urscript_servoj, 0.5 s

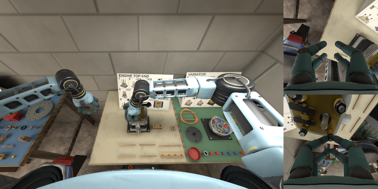R joints 83 19 -99 104 -93 63 69, 364 72 1023, -9 32 -94, -96 -27 0, 8, tips 18 -12 130, 19 12 130, -19 5 129, -19 -6 128. L joints 78 74 -86 121 -97 85 -17, 398 286 1051, -1 0 -100, 43 -90 0, 19, tips 19 18 131, 19 -17 131, -19 -17 131, -19 17 131. Torso joints 832. Base. Head 0 52. Camera 129 2 1526, 62 0 -79, 0 -100 0
servoj([1.4462, 0.3261, -1.7212, 1.8194, -1.6183, 1.0999, 1.2100]) # right
rq_move(237) # right
set_thumb([0.018, -0.012, 0.130]) # right
set_index([0.019, 0.012, 0.130]) # right
set_middle([-0.019, 0.005, 0.129]) # right
set_ring([-0.019, -0.006, 0.128]) # right
servoj([1.3697, 1.2855, -1.5097, 2.1190, -1.6846, 1.4898, -0.2899]) # left
rq_move(211) # left
set_thumb([0.019, 0.018, 0.131]) # left
set_index([0.019, -0.017, 0.131]) # left
set_middle([-0.019, -0.017, 0.131]) # left
set_ring([-0.019, 0.017, 0.131]) # left
set_torso([0.832])
set_base([0.000, 0.000, 0.0000])
set_head([-0.0010, 0.9010])

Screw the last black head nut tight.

servoj([1.4346, 0.2792, -1.7416, 1.9732, -2.0834, 1.2559, 2.6474]) # right
rq_move(255) # right
set_thumb([0.018, -0.006, 0.128]) # right
set_index([0.019, 0.003, 0.127]) # right
set_middle([-0.019, -0.001, 0.126]) # right
set_ring([-0.019, 0.000, 0.125]) # right
servoj([1.3702, 1.2837, -1.5097, 2.1203, -1.6855, 1.4914, -0.2871]) # left
rq_move(210) # left
set_thumb([0.018, 0.019, 0.131]) # left
set_index([0.019, -0.018, 0.131]) # left
set_middle([-0.019, -0.018, 0.131]) # left
set_base([0.000, 0.000, -0.0002])
